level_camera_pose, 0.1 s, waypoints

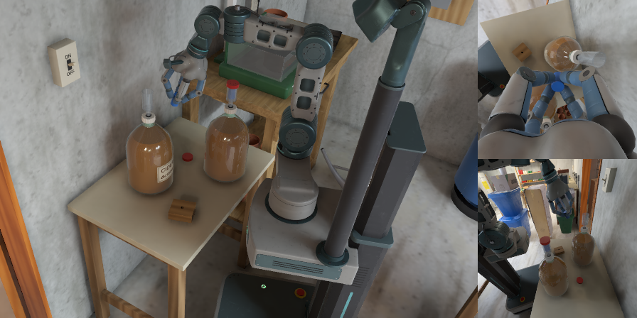R -115 748 1199, -32 95 5, 1 -5 100, 19, tips 0 -19 157, 20 0 158, 0 20 157, -18 0 158. Base. Camera 1149, 6 63 77, 100 -9 0
R471687550468595505501495600019t500500500i500500500m500500500r500500500 B500500500

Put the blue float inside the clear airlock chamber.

R466682552469595505501496600006t500505498i491500496m500492496r511500495
